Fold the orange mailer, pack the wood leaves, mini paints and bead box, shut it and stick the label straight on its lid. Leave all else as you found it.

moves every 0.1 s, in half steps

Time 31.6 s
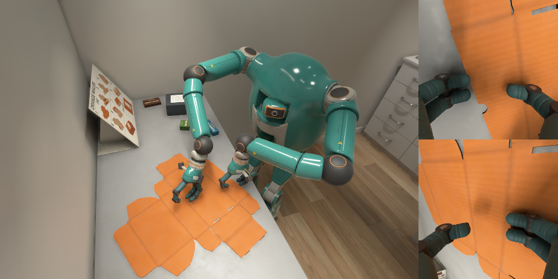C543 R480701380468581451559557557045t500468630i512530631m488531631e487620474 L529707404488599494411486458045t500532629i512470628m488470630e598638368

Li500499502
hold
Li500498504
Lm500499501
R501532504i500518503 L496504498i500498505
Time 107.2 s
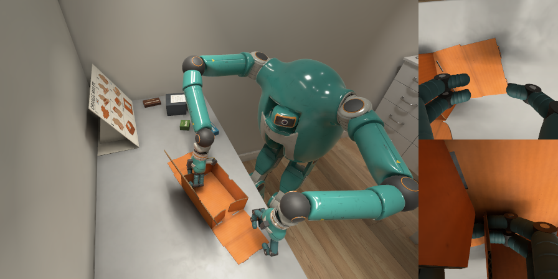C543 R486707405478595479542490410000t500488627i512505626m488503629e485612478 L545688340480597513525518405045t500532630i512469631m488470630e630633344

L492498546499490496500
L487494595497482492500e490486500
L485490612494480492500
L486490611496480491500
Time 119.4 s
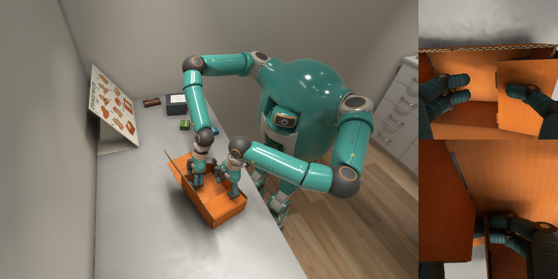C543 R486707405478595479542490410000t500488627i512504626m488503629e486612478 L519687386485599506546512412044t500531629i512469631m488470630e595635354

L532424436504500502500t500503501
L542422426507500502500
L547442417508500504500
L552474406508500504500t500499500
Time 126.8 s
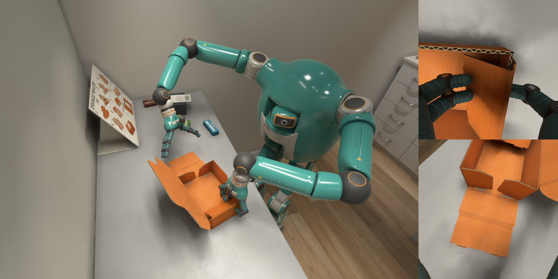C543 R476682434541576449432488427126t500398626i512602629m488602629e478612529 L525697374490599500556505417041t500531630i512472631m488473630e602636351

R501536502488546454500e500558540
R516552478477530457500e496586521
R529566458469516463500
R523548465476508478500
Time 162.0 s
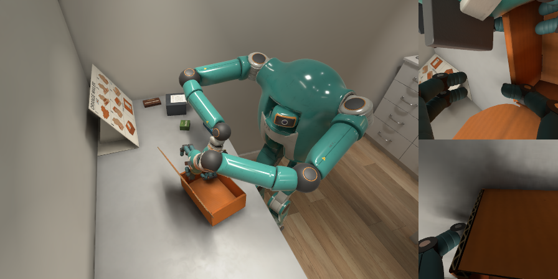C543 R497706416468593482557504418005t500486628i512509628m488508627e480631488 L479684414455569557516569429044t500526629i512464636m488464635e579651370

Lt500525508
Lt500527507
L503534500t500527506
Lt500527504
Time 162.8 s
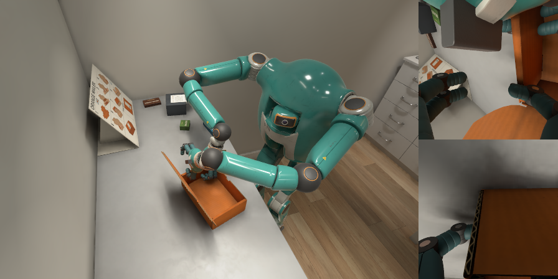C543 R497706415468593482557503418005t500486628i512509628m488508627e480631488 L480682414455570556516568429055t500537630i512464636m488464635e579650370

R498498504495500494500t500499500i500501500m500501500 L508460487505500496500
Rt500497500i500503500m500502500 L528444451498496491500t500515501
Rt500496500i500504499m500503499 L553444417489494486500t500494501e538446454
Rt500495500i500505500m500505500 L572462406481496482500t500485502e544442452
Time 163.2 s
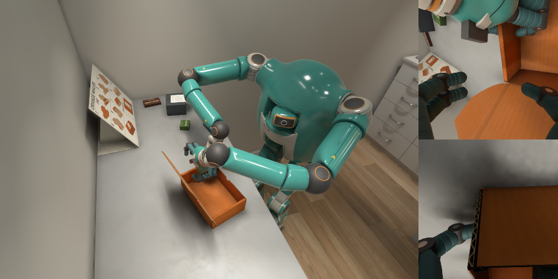C543 R497705416471593480557500418012t500483628i512512628m488511627e479631490 L488672401460576551524562426069t500550635i512464636m488464635e583642364

R500492500t500488502i500514502m500515502 L580476410471500479500t500485501
R500458500504500495500t500486502i500517502m500518503 L586488418460506477500t500490500
R500422500507500490500 L592498426451512479500
R498408501509500486500m500508501 L597502429449514479500
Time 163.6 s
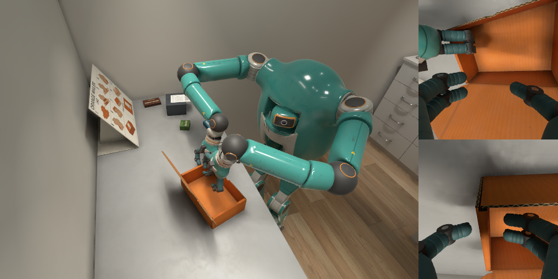C543 R497693416475595483557500418042t500469630i512528630m488528630e479626491 L507670384474593526527533409056t500537635i512464636m488464635e593631355

R495408506512502483500 L589504435451512479500
R484412519517502477500e500450517 L551504461470508487500e522470489
R479424529518500471500t500500499e499460521 L516504488
R486456521513500480500
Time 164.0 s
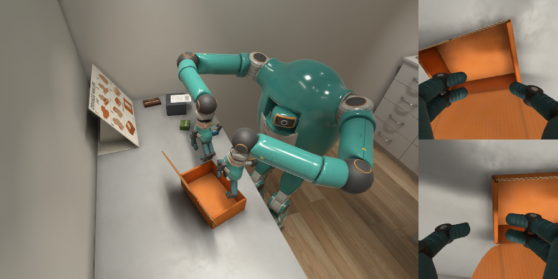C543 R494675420492599494556500417044t500468630i512530630m488530630e479615495 L517670376482598510525514404056t500537635i512464636m488464635e599625352

L498504501500500497500
R502502499502500499500
hold
R500504500
hold
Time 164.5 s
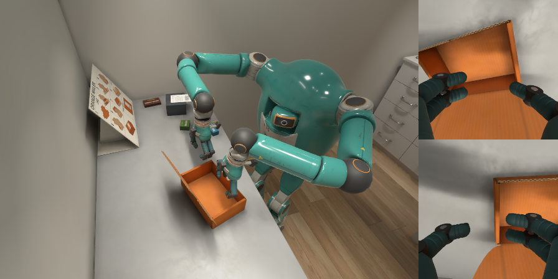C543 R494675421493600496557500418044t500468629i512530630m488530630e479615495 L517670377483598510525514404056t500537635i512464636m488464635e598625352

R500504503 L501502502
L502502503
hold
hold
hold
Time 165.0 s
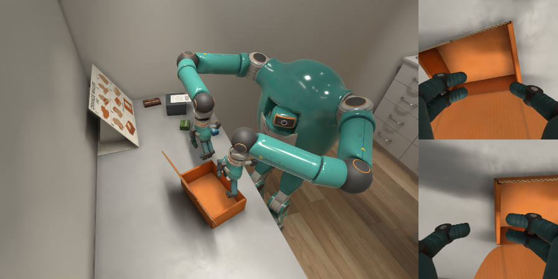C543 R494675421493600496557500418044t500468629i512530630m488530630e478615496 L517670377483598510525514404056t500537635i512464636m488464635e598625352

R475504544500516503500 L548504501495524496500
R451504587501532504500 L596504505491548494500
R441502605502538506500 L616502507490556493500
R442502602502538506500e500486596 L616502507491558492500
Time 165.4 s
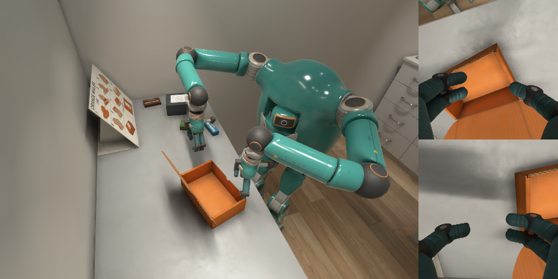C543 R486675436489599497540502408044t500468629i512530630m488530630e476614510 L534670378488599508498507400056t500537635i512464636m488464635e609624348

R440504603502538506500e506482598 L616504505490558490500
R442504602504538505500 L615504506490558490500
R442506602504538505500 L614504509490558490500
R440502600502538506500 L608502506491552492500
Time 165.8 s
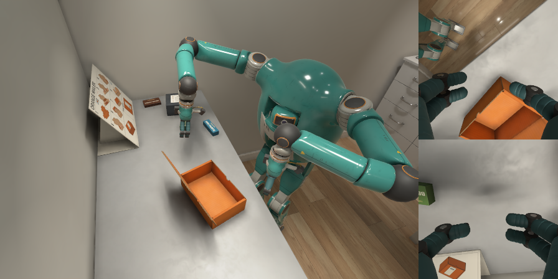C543 R472676458485599503512504401044t500468629i512530630m488530630e478611531 L559671379497600502456501410056t500537635i512464636m488464635e627622345

R442502602502536506500 L568502504495532494500
R442504602504536505500 L524502502499512496500
R439504602504538505500
R439504602502538506500
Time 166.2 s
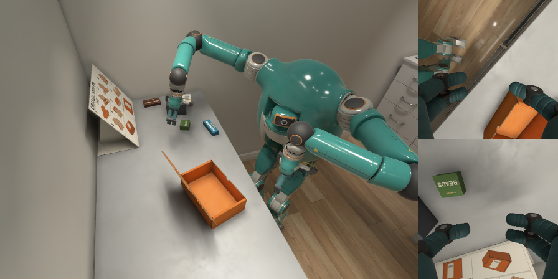C543 R459677480483598508484506402044t500468629i512530630m488530630e484610548 L568671380500600500444500417056t500537635i512464636m488464635e633621345

R440502600502538506500
R440502600502538506500
R440502600502538506500
R442504602502536506500
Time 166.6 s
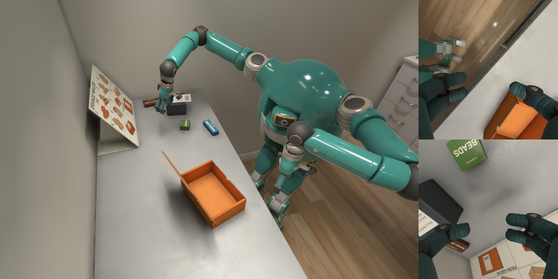C543 R446677503482597514456505410044t500468629i512530630m488530630e491608559 L568671380500600500444500417056t500537635i512464636m488464635e633621345

R440504600502536506500
R440502600503538508500
R440502600503538508500
R440502600502536506500
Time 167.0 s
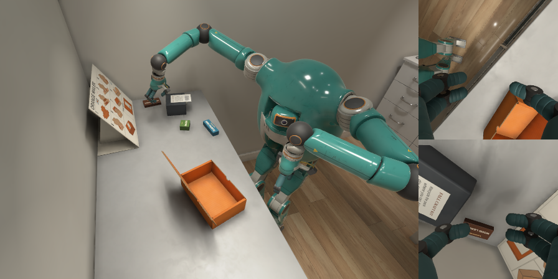C543 R432678525483596521432504427044t500468629i512530630m488530630e495607564 L568671380500600500444500417056t500537635i512464636m488464635e633621345

R440502600502536506500
R442504602502538506500
R442504602502538506500
R444502592502534506500e483510480
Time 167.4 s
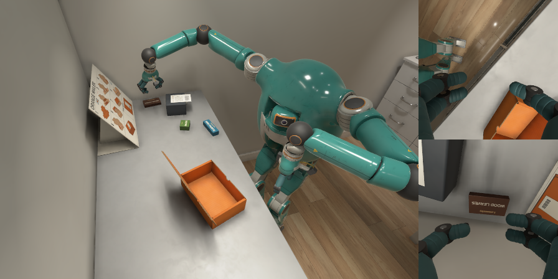C543 R419678547486596526414501449044t500468629i512530630m488530630e494609563 L568671380500600500444500417056t500537635i512464636m488464635e633621345

R466500558504522505500 Le500494500
R488498517
hold
hold
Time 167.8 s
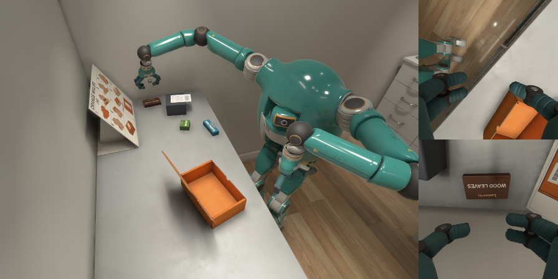C543 R415678555487595528410500457044t500468629i512530630m488530630e492610561 L568671380500600500444500417056t500537635i512464636m488464635e633620345

hold
hold
R500498500 L500498500
hold
R500498500
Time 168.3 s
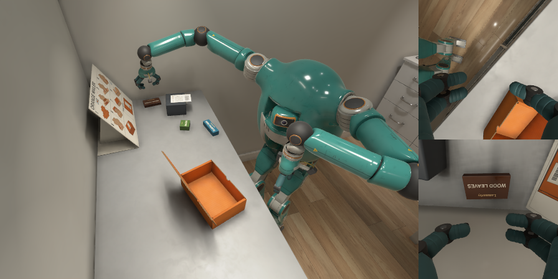C543 R415678554487595529410500457044t500468629i512530630m488530630e492610561 L568671380500600500444500417056t500537635i512464636m488464635e633620345

L499500498
hold
hold
Rt500499502i500502502m500502502
Rt500491509i500511510m500511510
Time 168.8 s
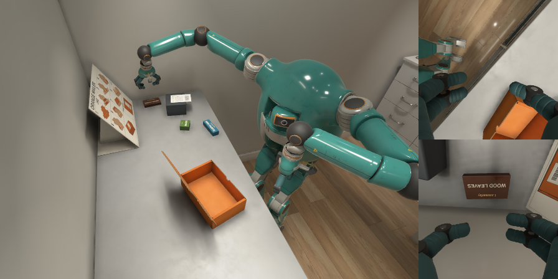C543 R415678554487595529410500457047t500467631i512531632m488531632e492610561 L567671380500600500444500417056t500537635i512464636m488464635e633620345

Rt500474517i500527516m500527516
Rt500467515i500532514m500532514
Rt500472507i500527507m500527507
Rt500482499
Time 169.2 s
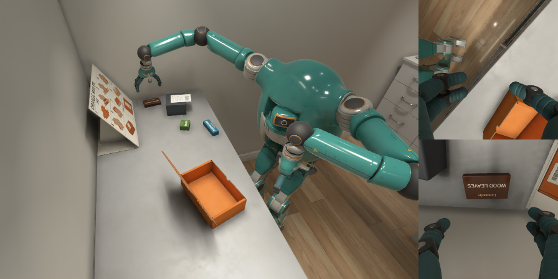C543 R415678554487595529410500457113t500435647i512565648m488565648e492610561 L567671380500600500444500417056t500537635i512464636m488464635e633620345

Rt500490498i500509499m500509499
hold
hold
R504546495498504501500t500504501i500498500m500499500
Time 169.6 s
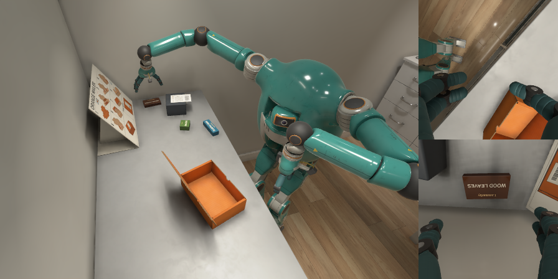C543 R415679554487595528410500457126t500425645i512573647m488573647e492610561 L567671380500600500444500417056t500537635i512464636m488464635e633620345

R506590491497508500500t500515504i500490503m500490503
R505598494499506498500t500504501i500498501m500498501 L500500500
R502578496t500512503i500490503m500490503
R502556499t500495497i500502498m500502498
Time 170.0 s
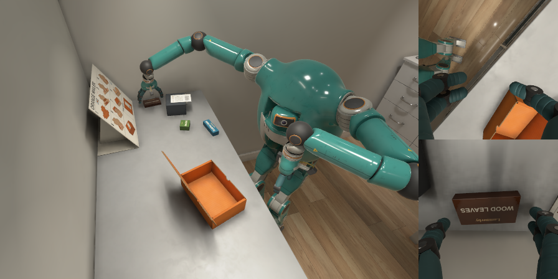C543 R416698553488595528408500461112t500436649i512565649m488566649e489615559 L567671380500600500444500417056t500537635i512464636m488464635e633620345

R500540500t500503500i500498500m500498500
R500520500t500493497i500505497m500505497
hold
hold
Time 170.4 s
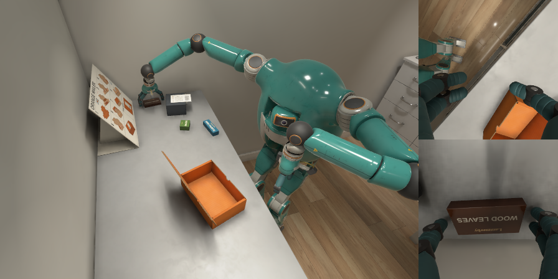C543 R416702553488595528408500461120t500431646i512568647m488568647e488617558 L567671380500600500444500417056t500537635i512464636m488464635e633620345

hold
Rt500505500i500496500m500496500
Rt500506500i500494500m500495500
Rm500495500
Rt500502500i500495500m500495500
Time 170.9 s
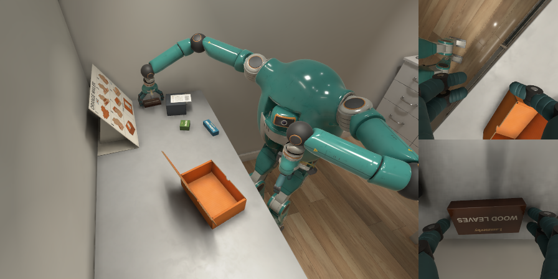C543 R416702553488595528408500461111t500436646i512563647m488564647e488617558 L568671380500600500444500417056t500537635i512464636m488464635e633620345

Rt500502500i500495500m500495500
Rt500502500i500495500m500495500
Rt500503500i500495500m500495500
Rt500503500i500495500m500495500
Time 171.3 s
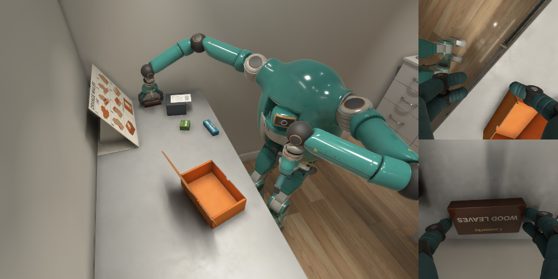C543 R416702553488595528408500461102t500439646i512557646m488558647e488617558 L568671380500600500444500417056t500537635i512464636m488464635e633620345

Rt500503500i500495500m500495500
Rt500503500i500494500m500495500
Rt500500499i500499500m500495500
Rt500499500m500495500
Rt500504501i500497501m500498501
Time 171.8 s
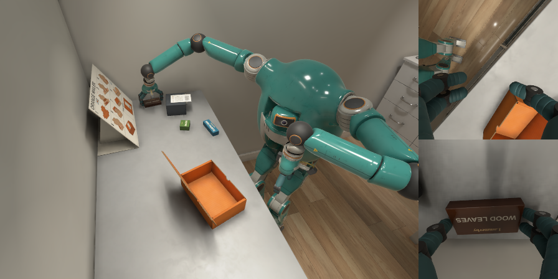C543 R416702553488595528408500461098t500439645i512554646m488553646e488617558 L568671380500600500444500417056t500537635i512464636m488464635e633620345

Rt500510502i500493501m500496501
Rt500514502i500491501m500493501
Rt500512501
Rt500512500i500490500m500491500
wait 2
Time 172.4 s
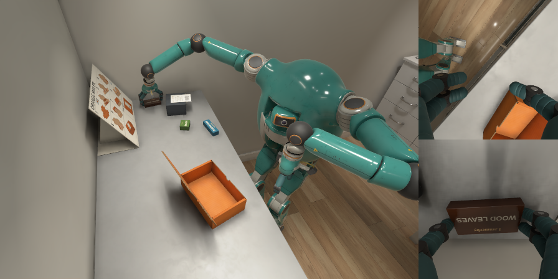C543 R416702553488595528408500461094t500441645i512553647m488552647e488617558 L568671380500600500444500417056t500537635i512464636m488464635e633620345

R500448500
R502396493
R515386471500492500500m500495500
R533410440500482500500t500511501i500488500m500500501
